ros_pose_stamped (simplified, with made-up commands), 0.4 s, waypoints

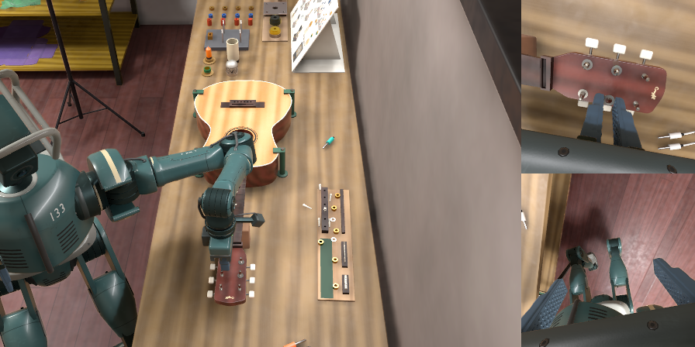R 323 -139 1132, 0 0 -100, 0 -100 0, 110. L 340 374 934, 1 2 -100, 85 -53 0, 13. Base. Camera 1218 15 2132, -64 34 -69, 48 88 -2
right_pose: {position: {x: 0.3235, y: -0.1395, z: 1.1323}, orientation: {x: -1.000, y: 0.000, z: 0.000, w: 0.001}}
right_gripper: {position: 0.1100}
left_pose: {position: {x: 0.3399, y: 0.3738, z: 0.9343}, orientation: {x: -0.874, y: -0.486, z: -0.007, w: 0.006}}
left_gripper: {position: 0.0131}
base: {forward: 0.0000, left: 0.0000, turn_left: 0.000}

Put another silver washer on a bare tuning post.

right_pose: {position: {x: 0.3236, y: -0.1396, z: 1.1317}, orientation: {x: -1.000, y: 0.000, z: 0.000, w: 0.001}}
left_pose: {position: {x: 0.3396, y: 0.3608, z: 0.9286}, orientation: {x: -0.874, y: -0.486, z: -0.004, w: 0.005}}
left_gripper: {position: 0.0101}
base: {forward: -0.0001, left: 0.0000, turn_left: 0.000}
